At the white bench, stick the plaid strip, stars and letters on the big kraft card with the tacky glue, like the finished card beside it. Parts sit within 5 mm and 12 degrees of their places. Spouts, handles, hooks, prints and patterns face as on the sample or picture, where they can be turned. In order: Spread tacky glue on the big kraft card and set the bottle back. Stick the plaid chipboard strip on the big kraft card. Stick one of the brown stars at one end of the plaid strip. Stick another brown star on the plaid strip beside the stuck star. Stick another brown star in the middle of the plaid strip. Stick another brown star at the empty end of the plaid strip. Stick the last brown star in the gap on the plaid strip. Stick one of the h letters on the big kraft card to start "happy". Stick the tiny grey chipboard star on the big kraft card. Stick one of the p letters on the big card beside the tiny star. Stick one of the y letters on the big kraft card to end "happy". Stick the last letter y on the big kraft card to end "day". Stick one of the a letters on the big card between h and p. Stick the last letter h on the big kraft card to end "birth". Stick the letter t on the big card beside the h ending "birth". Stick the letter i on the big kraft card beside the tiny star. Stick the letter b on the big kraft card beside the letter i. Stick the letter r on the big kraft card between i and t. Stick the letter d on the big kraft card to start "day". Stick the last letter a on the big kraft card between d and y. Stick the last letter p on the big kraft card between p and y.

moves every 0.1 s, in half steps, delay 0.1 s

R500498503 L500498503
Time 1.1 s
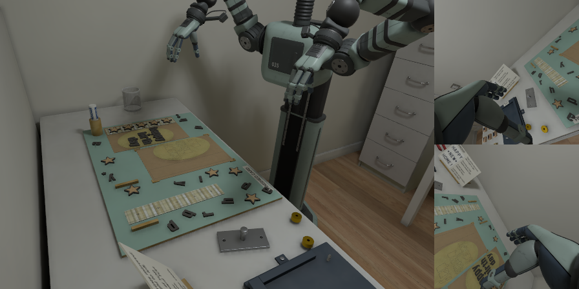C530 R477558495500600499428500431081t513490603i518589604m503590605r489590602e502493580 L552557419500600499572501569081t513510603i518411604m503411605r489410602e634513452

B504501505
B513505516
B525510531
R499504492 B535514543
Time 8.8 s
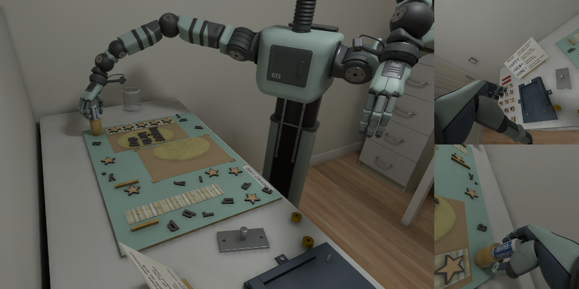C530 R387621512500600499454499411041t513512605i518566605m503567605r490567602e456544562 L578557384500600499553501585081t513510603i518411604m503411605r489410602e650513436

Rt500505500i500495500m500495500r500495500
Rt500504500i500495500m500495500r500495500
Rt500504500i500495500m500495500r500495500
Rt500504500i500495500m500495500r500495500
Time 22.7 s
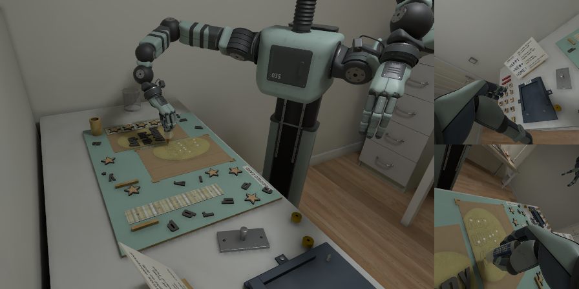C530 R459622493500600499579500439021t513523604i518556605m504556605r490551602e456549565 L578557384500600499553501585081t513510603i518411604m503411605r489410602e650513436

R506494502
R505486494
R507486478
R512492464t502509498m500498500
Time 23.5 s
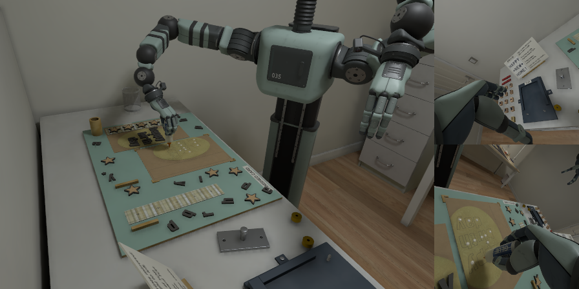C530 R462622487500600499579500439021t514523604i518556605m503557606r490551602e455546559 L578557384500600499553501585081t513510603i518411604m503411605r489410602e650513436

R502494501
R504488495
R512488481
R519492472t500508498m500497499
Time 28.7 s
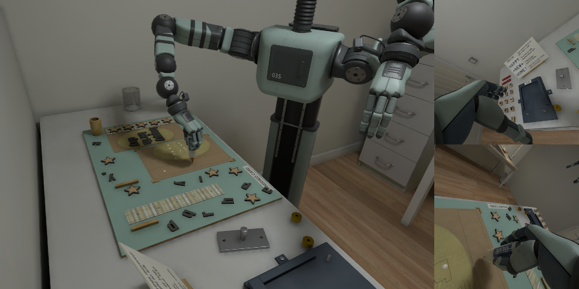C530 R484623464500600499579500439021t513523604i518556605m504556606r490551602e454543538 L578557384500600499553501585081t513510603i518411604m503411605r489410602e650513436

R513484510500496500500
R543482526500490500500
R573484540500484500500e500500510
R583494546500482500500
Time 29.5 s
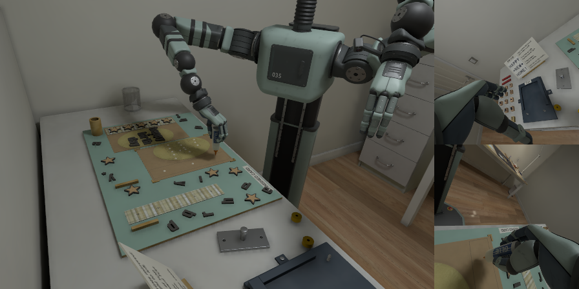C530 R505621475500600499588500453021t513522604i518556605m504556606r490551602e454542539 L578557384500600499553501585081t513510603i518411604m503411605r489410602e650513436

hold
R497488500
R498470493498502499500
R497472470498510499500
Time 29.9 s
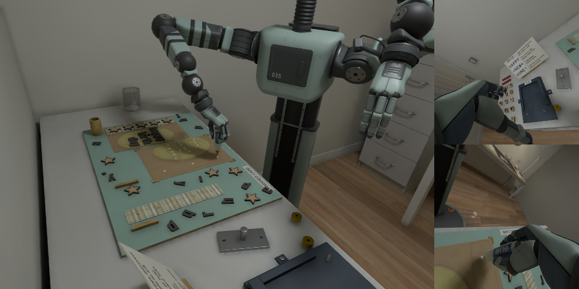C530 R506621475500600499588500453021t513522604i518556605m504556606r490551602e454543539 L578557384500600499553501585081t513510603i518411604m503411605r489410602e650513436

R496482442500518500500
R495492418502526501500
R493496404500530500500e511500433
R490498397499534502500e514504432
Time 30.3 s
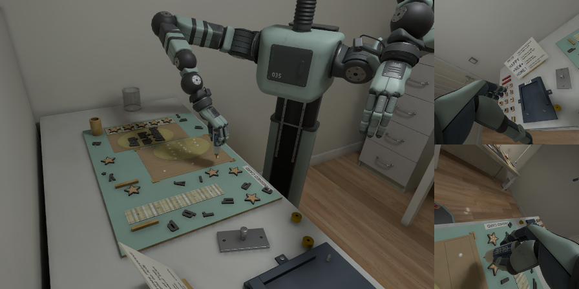C530 R504617458500600500578499438021t513522604i518556605m504556606r490551602e456540528 L578557384500600499553501585081t513510603i518411604m503411605r489410602e650513436

R492498398499534502500t501510498i499494498m500497499e519504429
R494496402497532500500t502511497i499493498
R493498410498530499500t502513497m500496499
R494504425500524500500i499492498
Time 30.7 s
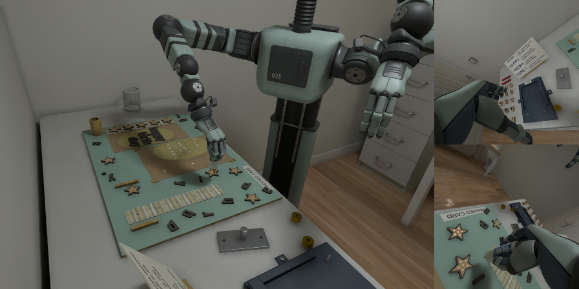C530 R503617436501600500561499421021t513523604i518556605m504556606r490551602e461541513 L578557384500600499553501585081t513510603i518411604m503411605r489410602e650513436

R495508444499518502500
R497514470499510502500t501510498i500493498
R499518492t500508498i500494498m500497499
R499518502
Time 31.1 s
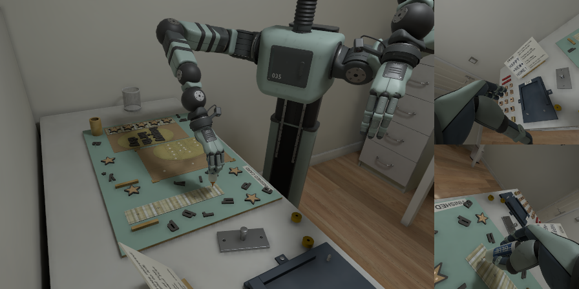C530 R502620427500600500554500416021t514523605i518556605m504556606r490551602e464543506 L578557384500600499553501585081t513510603i518411604m503411605r489410602e650513436

R498512503498502499500
R494500501
R486490495500506500500
R459488479499518502500
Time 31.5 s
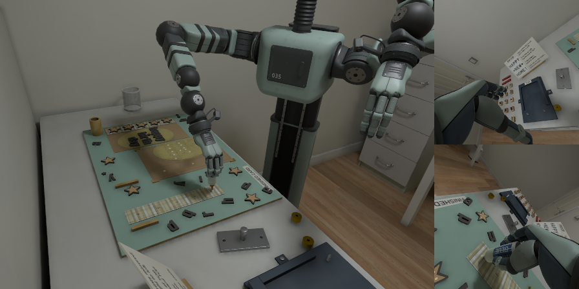C530 R501622427500600499552499415021t513523605i518556605m503556606r490551602e464544506 L578557384500600499553501585081t513510603i518411604m503411605r489410602e650513436

R435492466500526500500
R445500473500522500500
R470508487500512500500
R490510497
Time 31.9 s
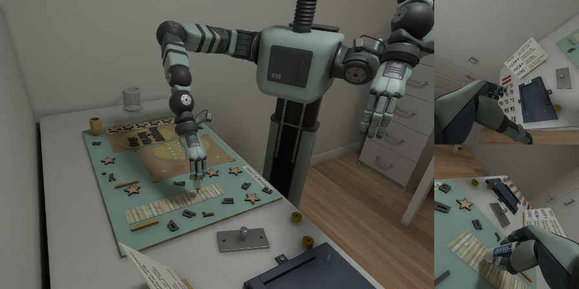C530 R490621421500600499539499408021t513523605i518556605m503556606r490551602e464544505 L578557384500600499553501585081t513510603i518411604m503411605r489410602e650513436

Re498512499
R499494502499502502500
R486488495499506502500
R459488479500518500500
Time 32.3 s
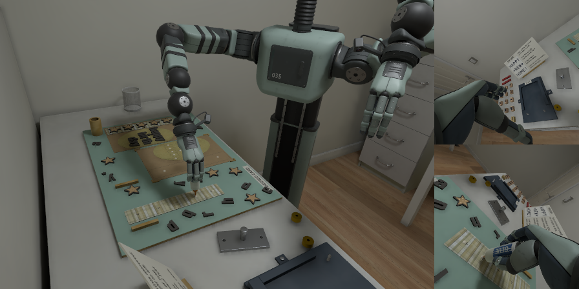C530 R488621420500600499536499407021t513523605i518556605m503556606r490551602e464545505 L578557384500600499553501585081t513510603i518411604m503411605r489410602e650513436

R435492466500526500500
R445502473500522500500
R470508487500512500500
R490508497
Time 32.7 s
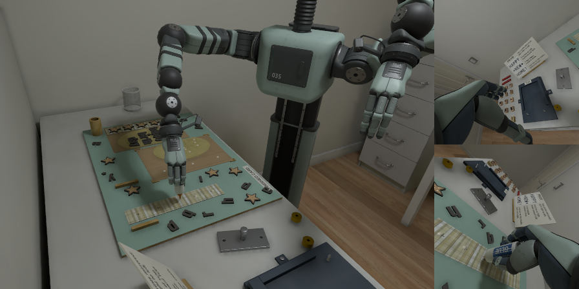C530 R477621414500600500522500402021t513523605i518556605m503556606r490551602e466546502 L578557383500600499553501585081t513510603i518411604m503411605r489410602e650513436

R500504503
R500494503499502502500
R496486499500506500500
R477482490500520500500
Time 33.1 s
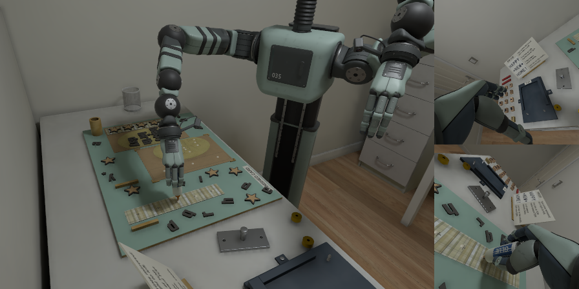C530 R477621414500600499519499402021t513523605i518556605m503556606r490551602e466546502 L578557384500600499553501585081t513510603i518411604m503411605r489410602e650513436

R460486480500532500500
R454494475500538500500
R457500477500538500500
R471502485500526500500
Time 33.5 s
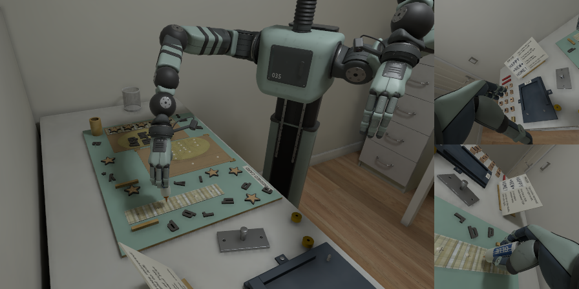C530 R468619409500600500496500400021t513523605i518556605m503556606r490551602e467545500 L578557384500600499553501585081t513510603i518411604m503411605r489410602e650513436

R485500493497514500500
R494500501
hold
hold
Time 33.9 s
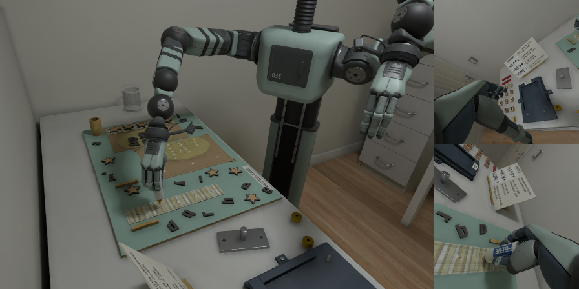C530 R465620407500600499487499401021t513523605i518556605m503556606r490551602e469547498 L578557384500600499553501585081t513510603i518411604m503411605r489410602e650513436

hold
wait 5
R499502504
R499508504
R500510503
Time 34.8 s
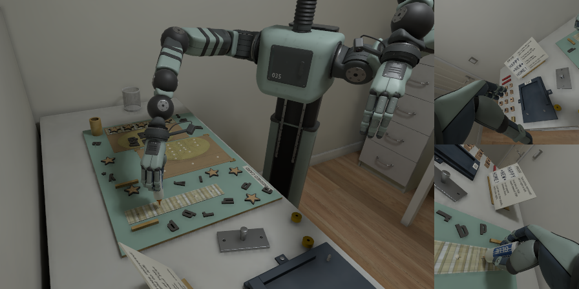C530 R465621408500600499487499401021t513523605i518556605m503556606r490551602e469547498 L578557384500600499553501585081t513510603i518411604m503411605r489410602e650513436

R500506503500502500500
R499496502
R494486498500506500500e505502494
R477482490500520500500e512504484
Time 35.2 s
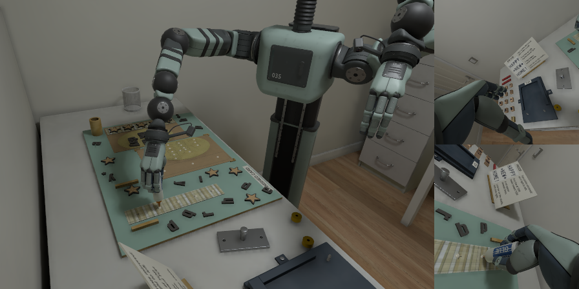C530 R464621407500600499484499401021t513523605i518556605m503556606r490551602e469547497 L578557384500600499553501585081t513510603i518411604m503411605r489410602e650513436

R462486481500532500500t499509498e523510470
R455492476500538500500
R457502477500536500500
R468510486500528500500
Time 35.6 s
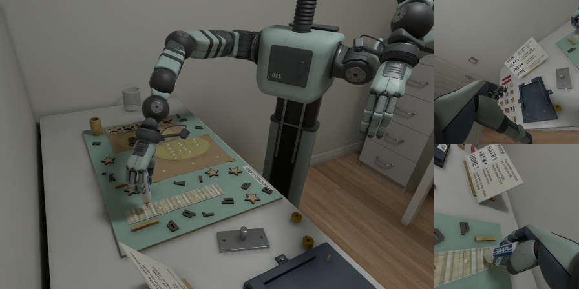C530 R456619403500600499462499407021t512523605i518556605m503557606r490551602e473549493 L578557384500600499553501585081t513510603i518411604m503411605r489410602e650513436

R482514494500516500500
R493510500
hold
R501492506
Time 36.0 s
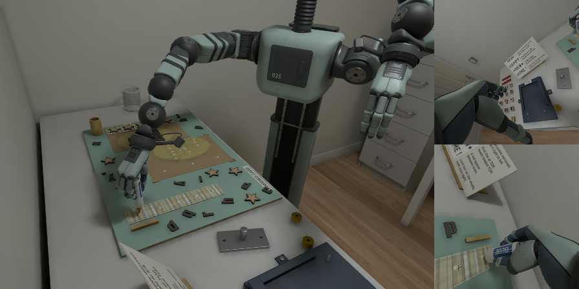C530 R453622401500600499453500412021t512523605i518556605m503557606r490551602e477552488 L578557384500600499553501585081t513510603i518411604m503411605r489410602e650513436

R502482504
R500472503
R500468503t502509498m500496498
R500472503
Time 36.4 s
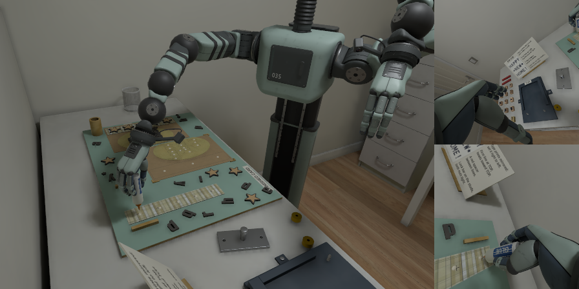C530 R453617401500600499453499412021t512523605i518556605m503556606r490551602e477549488 L578557384500600499553501585081t513510603i518411604m503411605r489410602e650513436

R502480504
R501486506
hold
R500496503
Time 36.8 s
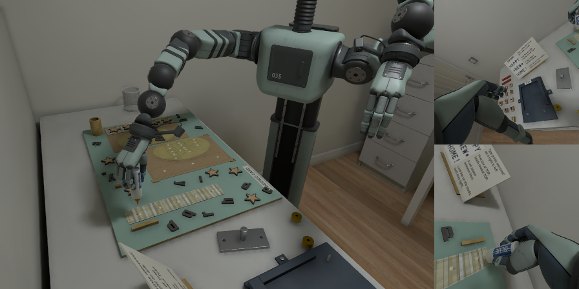C530 R453614401500600499453499412021t513522605i518556605m503556605r490551602e477547489 L578557384500600499553501585081t513510603i518411604m503411605r489410602e650513436

hold
hold
hold
R494496518
R486494532
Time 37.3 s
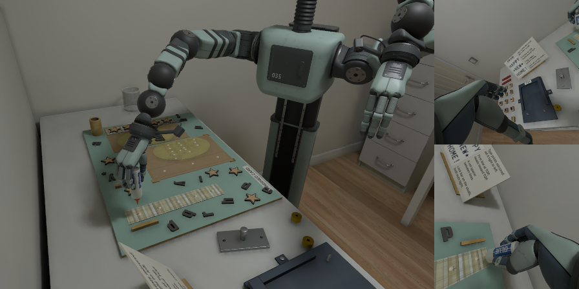C530 R453614401500600499453500412021t513522605i518556605m503556605r490551602e476547490 L578557384500600499553501585081t513510603i518411604m503411605r489410602e650513436

R474492548
R466490562
R456488577
R449488587
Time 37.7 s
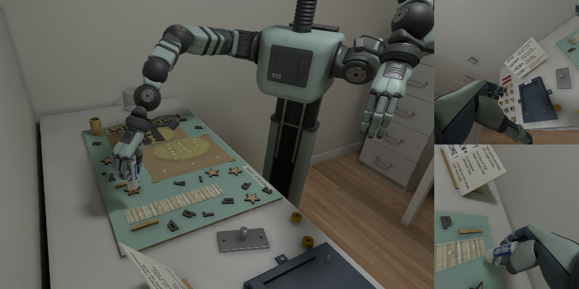C530 R448613410500600499453499412021t513522605i518556605m503556605r490551602e469544498 L578557384500600499553501585081t513510603i518411604m503411605r489410602e650513436

R447486593e455496582
R446486594t499509498m501497499e461500584
R445486596
R446484594
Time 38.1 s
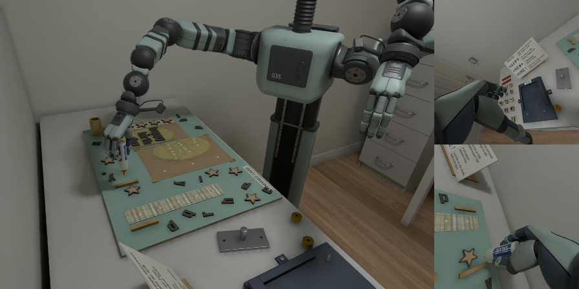C530 R436610429500600499453499412021t513522605i518556605m503556605r490551602e459542517 L578557384500600499553501585081t513510603i518411604m503411605r489410602e650513436

R449486594
R449486594
R448486591
R448486591
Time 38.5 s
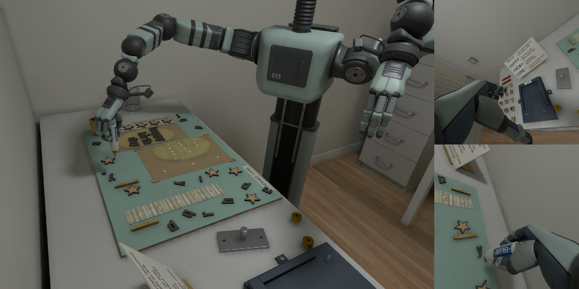C530 R424607450500600499453499412021t512522605i518555605m504556605r490551602e454542536 L578557384500600499553501585081t513510603i518411604m503411605r489410602e650513436

R447484593t502509498m500497499
R447484593
R447486593502498501500e504514554
R447484593e505518546
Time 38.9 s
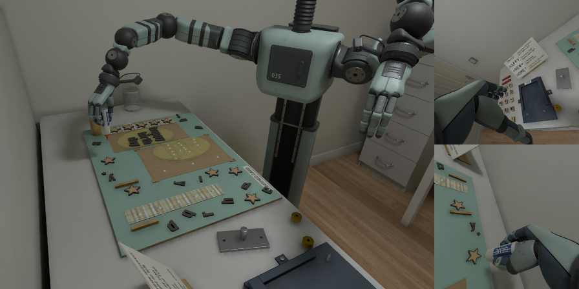C530 R410604473500600499453499412021t513522605i518555605m504556605r490551602e455544555 L578557384500600499553501585081t513510603i518411604m503411605r489410602e650513436

R447484593
R448486591
R448486591
R448488591
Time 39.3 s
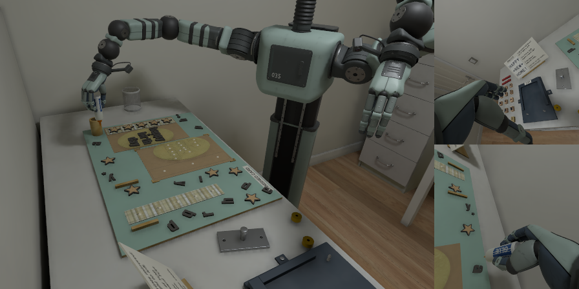C530 R398602493500600500454500411021t513522605i518555605m504556605r490551602e456547563 L578557384500600499553501585081t513510603i518411604m503411605r489410602e650513436

R454498583t500510497
R460514573t501512497i499494499
R474528548t501510497i499495499
R490536523
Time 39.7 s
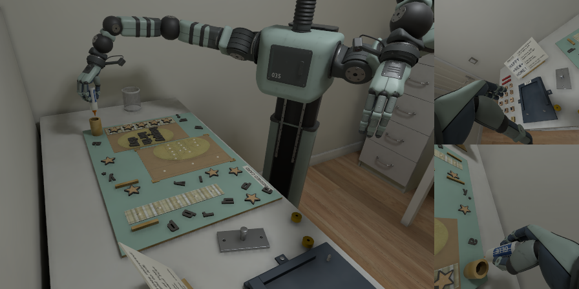C530 R389603509500600499454499411021t513523604i518556605m504556605r490551602e456547563 L578557384500600499553501585081t513510603i518411604m503411605r489410602e650513436

R500536507t500508498
R503528502
R504520501
R503514500
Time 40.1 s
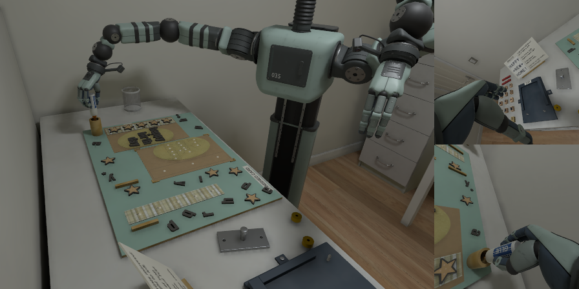C530 R387611512500600500454500411021t513523604i517556605m504557605r490551602e456550564 L578557384500600499553501585081t513510603i518411604m503411605r489410602e650513436

R503506500
hold
hold
hold
hold
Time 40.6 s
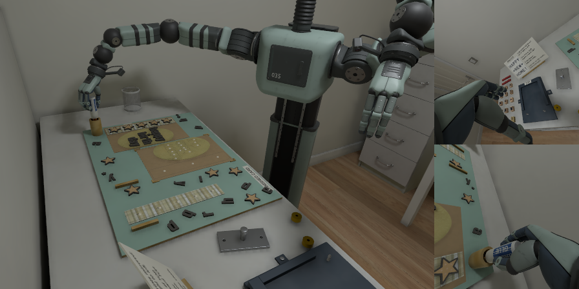C530 R387613512500600500454500411021t513523604i517556605m504557605r490551602e456550564 L578557384500600499553501585081t513510603i518411604m503411605r489410602e650513436

hold
R506496499
hold
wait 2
R501502498
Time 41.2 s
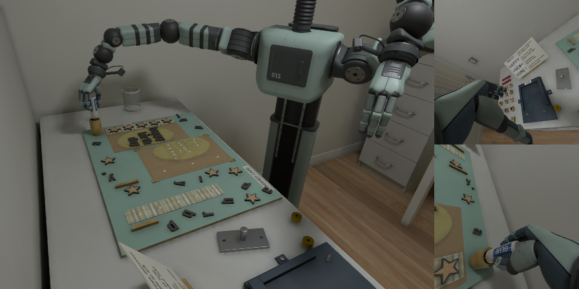C530 R387613512500600500454500411021t513523604i517556605m504557605r490551602e456550564 L578557384500600499553501585081t513510603i518411604m503411605r489410602e650513436

R502508497
R504510498498500499500
R503508500
R502506501
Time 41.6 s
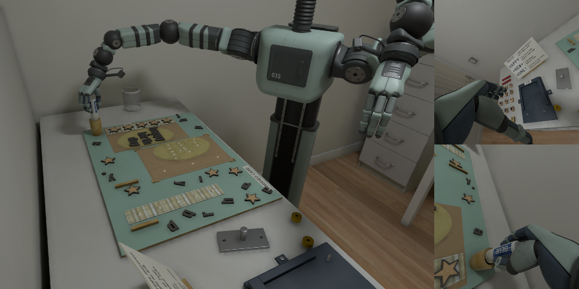C530 R387615511500600499454499411021t513523604i517556605m504557605r490551602e456551563 L578557384500600499553501585081t513510603i518411604m503411605r489410602e650513436

R503504502
hold
hold
hold
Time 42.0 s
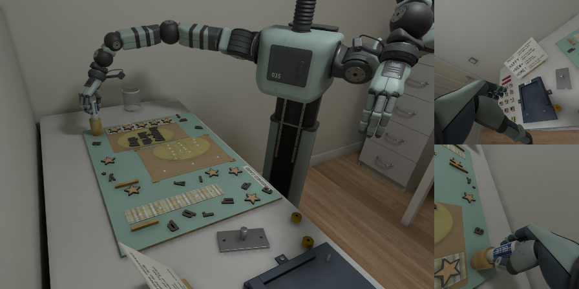C530 R387616511500600499454499411021t513523604i517556605m504557605r490551602e456551563 L578557384500600499553501585081t513510603i518411604m503411605r489410602e650513436

R503510500
R503520500
R503520500
R504514501
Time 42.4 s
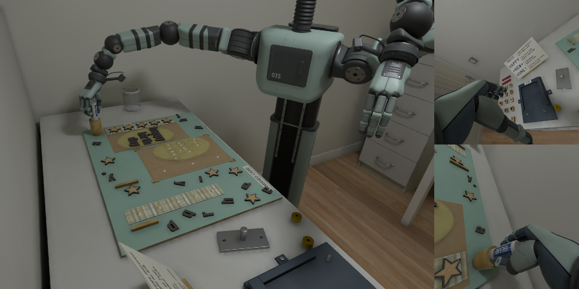C530 R387620511500600499454500411021t513523604i517556605m504557605r490551602e456552563 L578557384500600499553501585081t513510603i518411604m503411605r489410602e650513436

R504506501
hold
hold
hold
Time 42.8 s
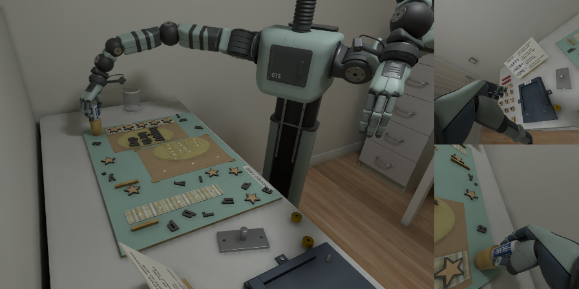C530 R387621511500600499454499411021t513523604i517556605m504557605r490551602e456552563 L578557384500600499553501585081t513510603i518411604m503411605r489410602e650513436

Rt500506499i500495499m500498500
Rt500502500i500498500m500499500
Rt500499500i500501500m500501500
Rr500501500
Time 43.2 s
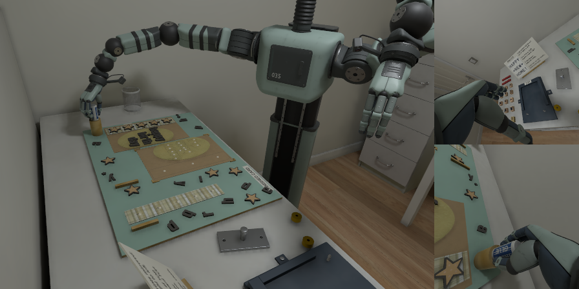C530 R387621511500600499454499411022t513522605i517556605m504557606r490551602e456552563 L578557384500600499553501585081t513510603i518411604m503411605r489410602e650513436

Rt500499500i500501500m500501500r500502500
Ri500501500m500501500
Rt500497500i500503500m500503500r500504500
Rt500493500i500507500m500507500r500509500
